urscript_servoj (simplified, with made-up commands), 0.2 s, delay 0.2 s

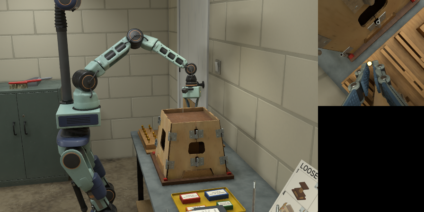R joints -24 52 -37 83 23 54 102, 608 -32 180, 0 -16 -99, -89 44 -7, 11. Torso joints 406. Base. Camera 118 -1864 742, 16 96 -25, 99 -17 -2
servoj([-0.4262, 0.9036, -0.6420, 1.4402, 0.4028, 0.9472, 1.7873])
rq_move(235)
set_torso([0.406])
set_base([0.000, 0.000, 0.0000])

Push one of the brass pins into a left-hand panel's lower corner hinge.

servoj([-0.1753, 1.1491, -0.6500, 0.8575, 0.4599, 1.3130, 1.9851])
rq_move(255)
set_base([0.000, 0.000, 0.0001])
